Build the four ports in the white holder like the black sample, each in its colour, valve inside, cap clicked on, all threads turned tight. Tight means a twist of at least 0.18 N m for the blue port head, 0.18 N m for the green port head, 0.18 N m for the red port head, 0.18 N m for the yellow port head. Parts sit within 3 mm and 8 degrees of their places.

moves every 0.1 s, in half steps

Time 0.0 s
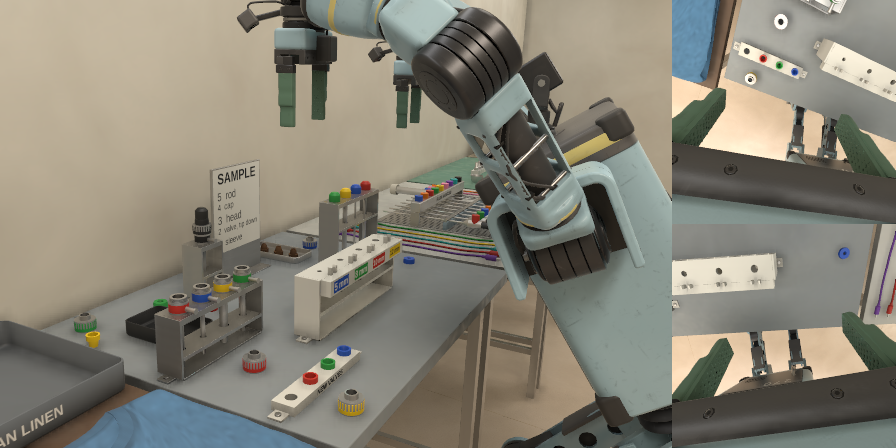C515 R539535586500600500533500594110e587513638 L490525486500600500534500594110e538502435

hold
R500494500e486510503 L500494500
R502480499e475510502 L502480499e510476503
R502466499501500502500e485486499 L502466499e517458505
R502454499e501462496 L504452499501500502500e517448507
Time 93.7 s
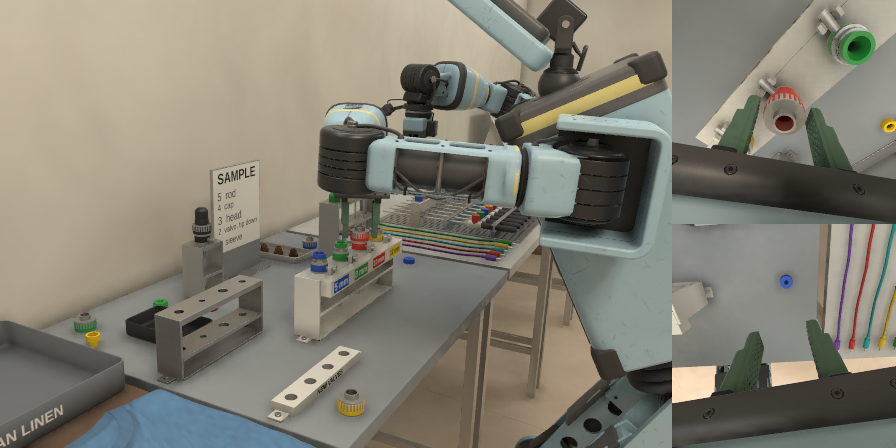C515 R549567627500600500533500594044e615528665 L515589559500600500400500496047e507537483

L500502500500454500500e500492500
L500500500500408500500
L500498500500390500500
L500498500501390502500e501494502
L500502500501390502500
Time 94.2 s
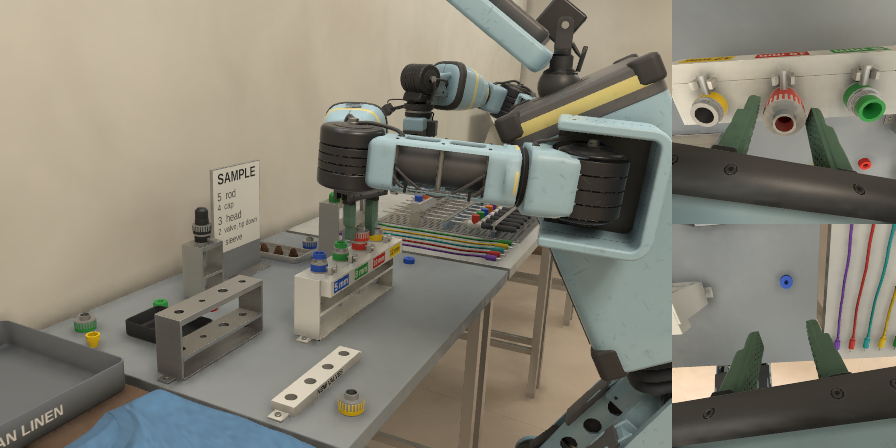C515 R549567627500600500533500594044e615528665 L515589559500600500436500423047e507536483

L500500500500390500500e501494502
L500500500500388500500
L500500500500390500500e501490504
L500500500500390500500
L500500500500388500500
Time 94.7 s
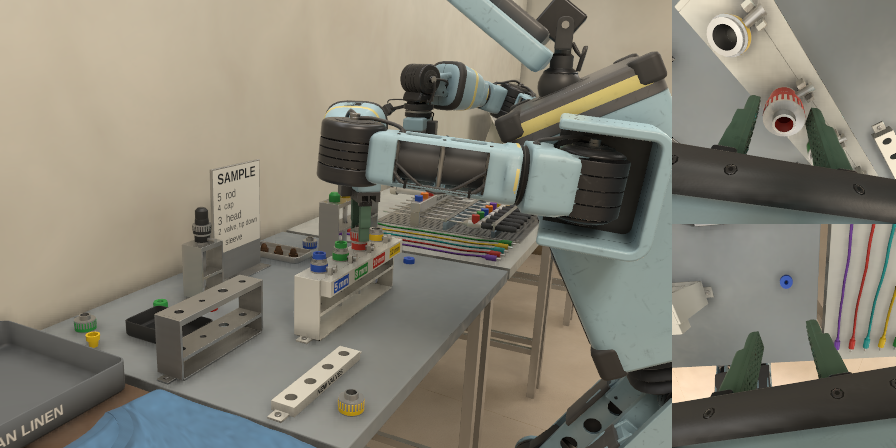C515 R549567627500600500533500594044e615528665 L515589559500600500533500406047e507534483

L500500500500388500500e501494502
L500500500500390500500
L500498500500390500500
L500500500500388500500e501492504
L500500500498390501500
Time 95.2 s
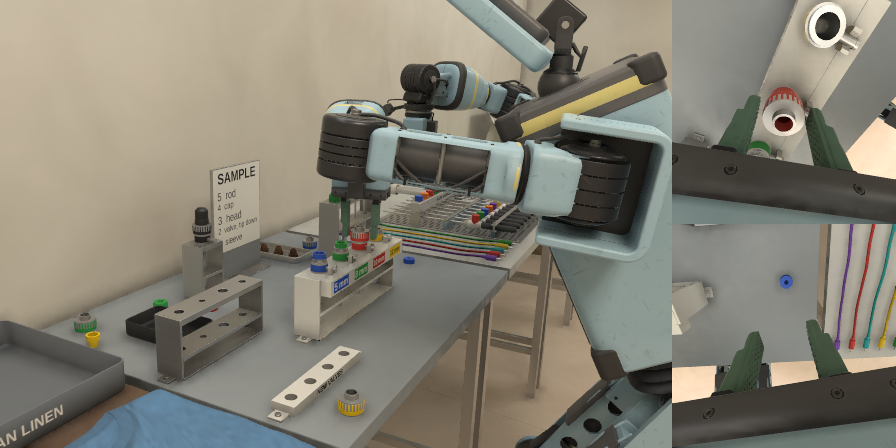C515 R549567627500600500533500594044e615528665 L515589559500600500598500480047e508533483

L500500500500390500500e502486499
L500500500500390500500
L499500498500390500500
L500502500500390500500e501494502
L500500500500388500500
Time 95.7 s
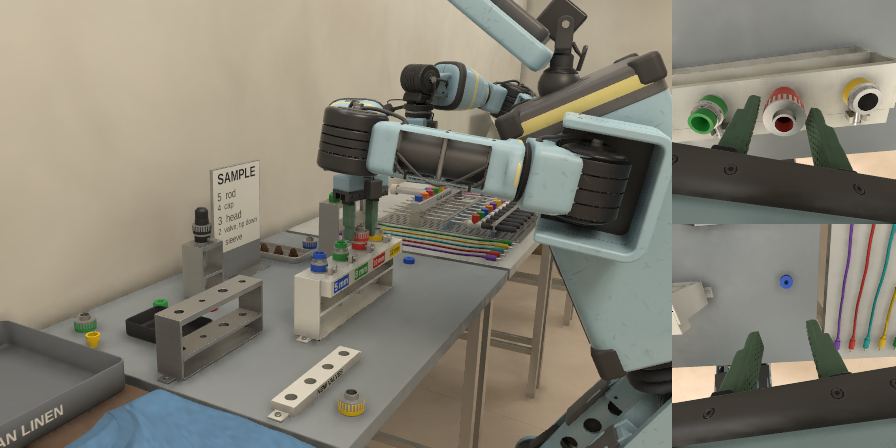C515 R549567627500600500533500594044e615528665 L515589559500600500568500574047e508531483

L500498500500390500500
L500498500501390502500e503484501
L500500500501388502500
L500500500500390500500
L500502500500390500500e503488501
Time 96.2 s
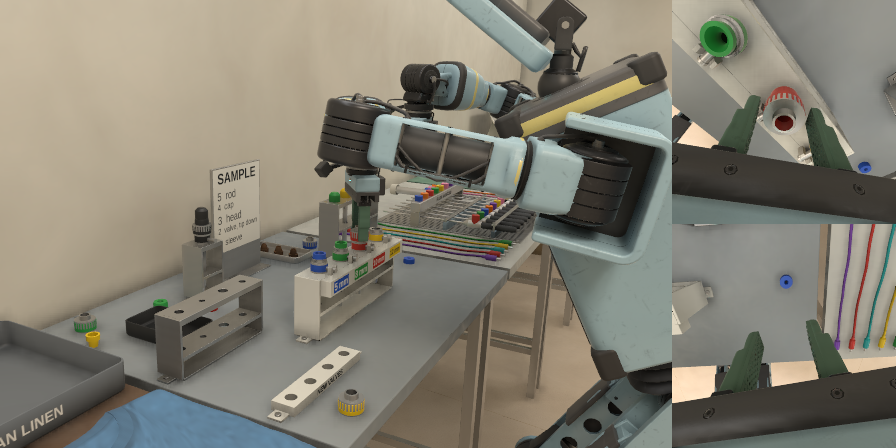C515 R549567627500600500533500594044e615528665 L515589559500600500472500596047e508528483

L500500500500390500500
L500498500500388500500
L500500500500396500500e503486501
L500500500500436500500
L500500500500476500500
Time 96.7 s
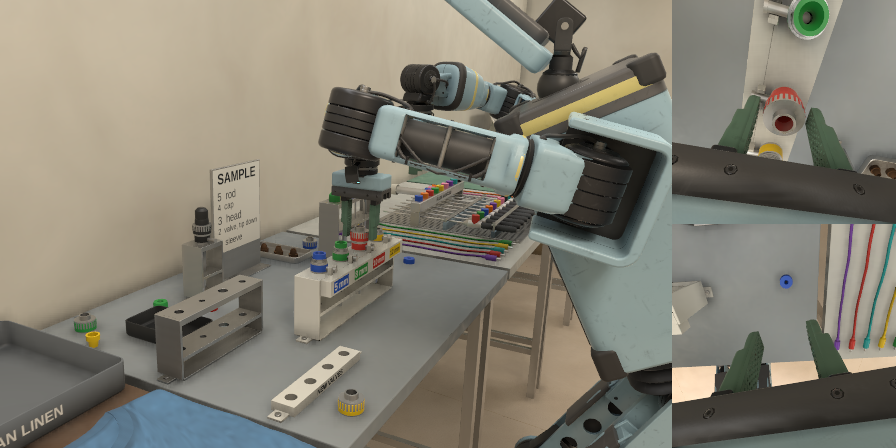C515 R549567627500600500533500594044e615529665 L515589559500600500412500547047e509524483

hold
L500500500500500500483
hold
hold
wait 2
L500500500500502500492
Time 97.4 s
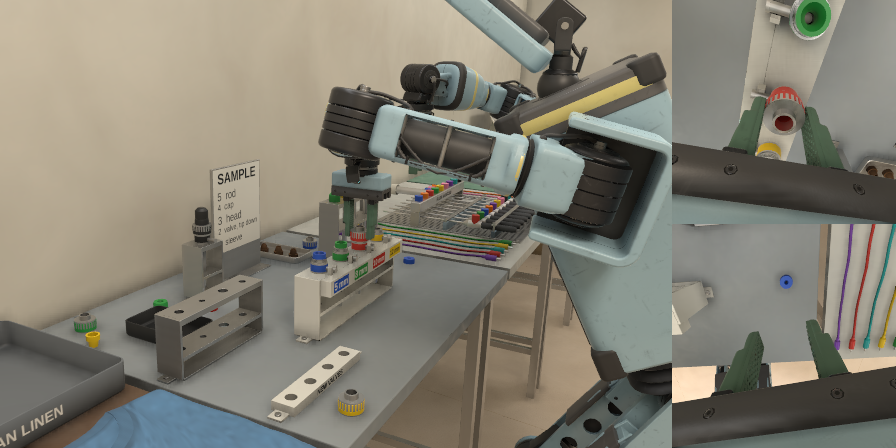C515 R549567627500600500533500594044e615529665 L515589559500600500411500546037e509524483

hold
hold
L500502500500542500500
L500502500500584500500
L500502500500602500500e498510501
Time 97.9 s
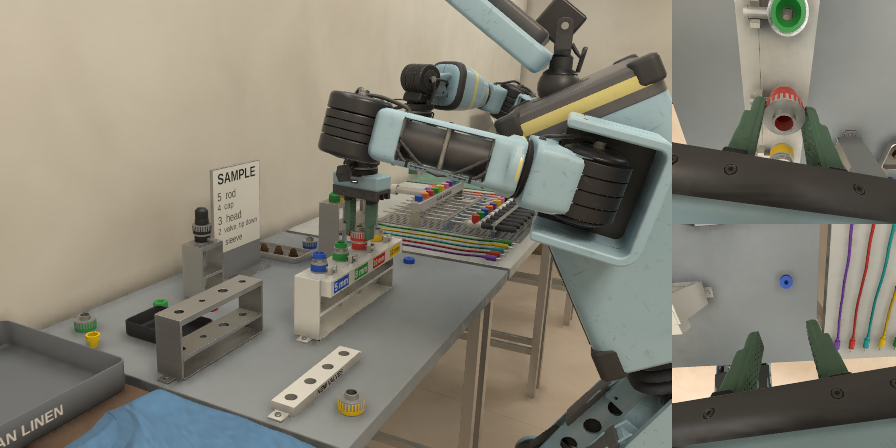C515 R549567627500600500533500594044e615529665 L515589559500600500429500571036e509526483

L500502500499604498500
L500502500499604498500
L500502500500604500500e498510501
L500502500500604500500
L500502500499604498500
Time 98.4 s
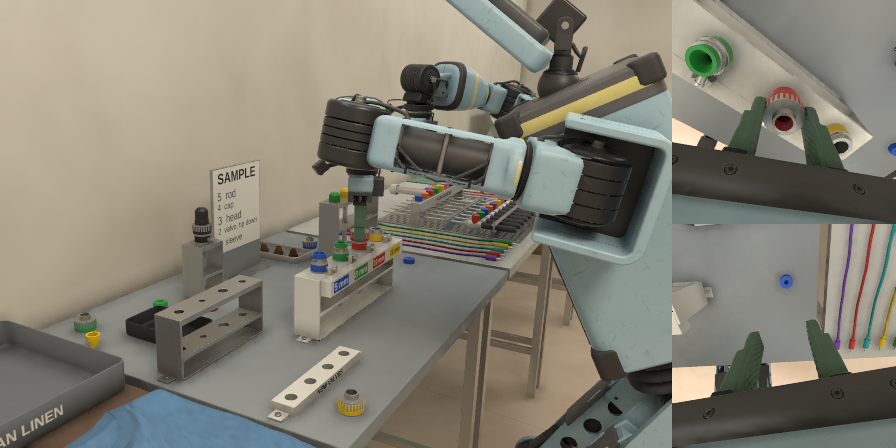C515 R549567627500600500533500594044e615529665 L515589559500600500518500598036e508529483

L500502500499602498500e499512503
L500502500500604500500
L500502500500604500500e499506496
L500502500500602500500
L500502500500604500500
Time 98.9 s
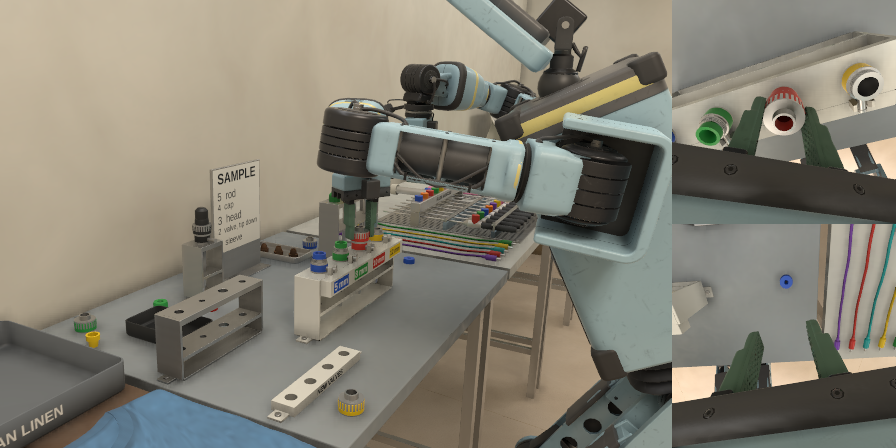C515 R549567627500600500533500594044e615528665 L515589559500600500591500542036e508531483

L500502500500604500500e499504498
L502502499499604498500
L502502499500604500500
L502502499500604500500
L502502499499604498500e500502500
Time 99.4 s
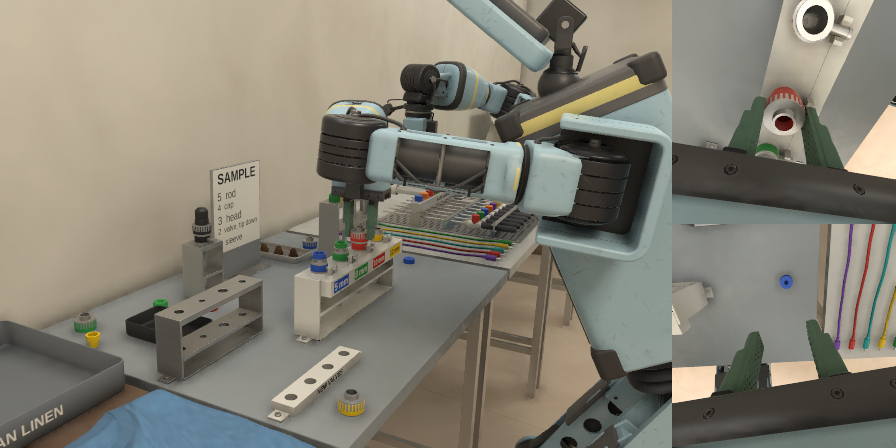C515 R549567627500600500533500594044e615528665 L515589559500600500586500449036e507534482

L502502499499604498500
L502502499500600500500
L502502499500584500500
L502502499499562498500
L502502499499544498500
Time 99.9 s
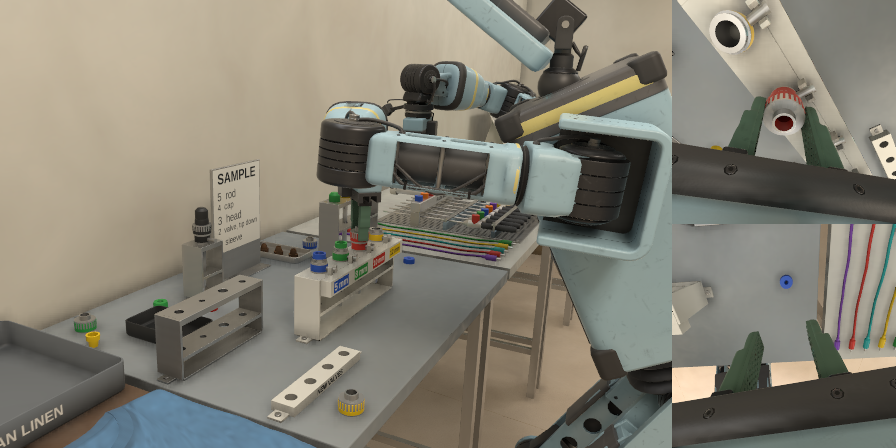C515 R549567627500600500533500594044e615528665 L515589559500600500522500403036e507535482

L502502499500530500500
L502502499500524500500
L502502499499524498500e501494502
L502502499497524499500
L502502499498524501500
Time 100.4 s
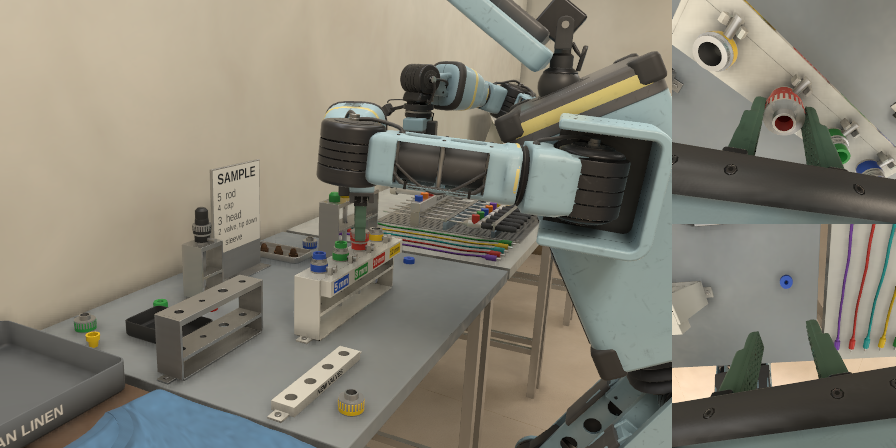C515 R549567627500600500533500594044e615528665 L515589559500600500497500400036e507535483

L502500499500524500500
L502502499499524498500
L500502500499522498500
L502500499500522500500
L502500499500524500500
